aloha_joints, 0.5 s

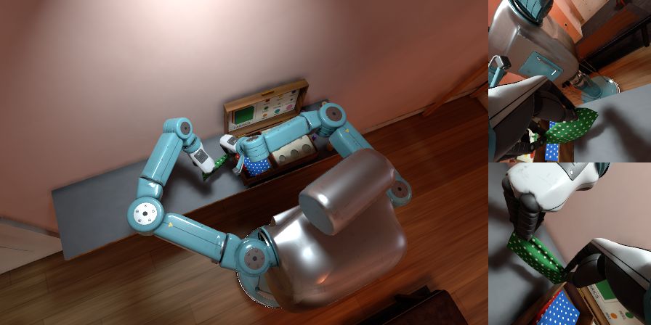R joints 102 -6 -87 92 56 -87 76, 460 144 163, 2 -5 -100, 93 37 0, 0, tips 15 43 123, 16 57 124, 7 45 62. L joints 111 53 -99 94 133 -97 -112, 424 249 166, 5 -9 -99, 89 45 1, 0, tips 12 -39 126, 17 -53 126, 7 -45 64. Torso joints 253. Base. Camera 69 347 1136, 32 -23 -92, -40 -91 9
[1.933, 0.916, -1.732, 1.644, 2.314, -1.699, -1.956, 0.00, 0.012, -0.039, 0.126, 0.017, -0.053, 0.126, 0.007, -0.045, 0.064, 1.781, -0.110, -1.512, 1.608, 0.971, -1.517, 1.328, 0.00, 0.015, 0.043, 0.123, 0.016, 0.057, 0.124, 0.007, 0.045, 0.062, 0.253, 0.000, 0.000, 0.000]

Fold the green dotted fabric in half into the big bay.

[1.972, 0.953, -1.715, 1.777, 2.357, -1.513, -1.613, 0.00, 0.015, -0.051, 0.123, 0.019, -0.041, 0.123, 0.007, -0.045, 0.064, 1.776, 0.019, -1.454, 1.655, 1.030, -1.381, 0.964, 0.00, 0.017, 0.054, 0.119, 0.017, 0.048, 0.121, 0.007, 0.045, 0.062, 0.252, 0.000, 0.000, 0.000]
